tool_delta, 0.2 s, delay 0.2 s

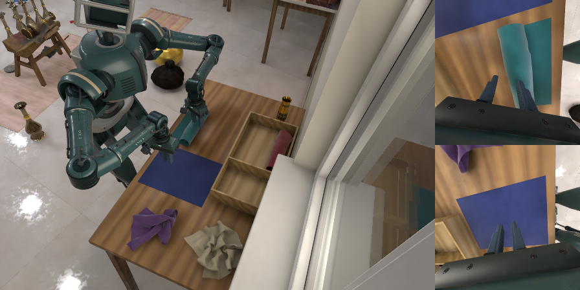R -140 983 755, 13 99 -6, -91 14 38, 16. L -29 1029 1019, 9 99 -5, -66 10 74, 40. Base. Camera 1102, 5 76 65, 100 -6 0

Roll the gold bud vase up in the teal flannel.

R500500500 L498497506501500500500 B500500500
